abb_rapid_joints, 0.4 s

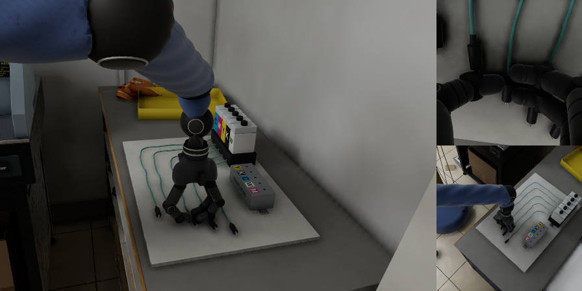R joints 91 5 -118 74 -67 7 154, 830 68 14, 0 -6 -100, 99 12 -1, 6, tips 0 -17 158, 15 9 159, -15 14 160. Torso joints 810. Base. Camera 599 -710 620, 31 85 -44, 95 -31 7
MoveAbsJ [91.0,4.5,-117.8,74.4,-66.7,6.9,154.1], vmax, fine, tool0;
g_MoveTo 5.7;
Set_thumb [0.0,-16.7,158.3];
Set_index [15.2,9.3,159.0];
Set_middle [-15.2,13.5,159.7];
Set_torso [809.9];
Set_base [0.0,0.0,0.0];

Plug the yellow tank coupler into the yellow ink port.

MoveAbsJ [90.9,4.5,-117.9,74.3,-66.6,6.9,154.1], vmax, fine, tool0;
g_MoveTo 0.0;
Set_thumb [0.0,-10.8,155.5];
Set_index [15.2,5.4,158.0];
Set_middle [-15.2,9.2,157.8];
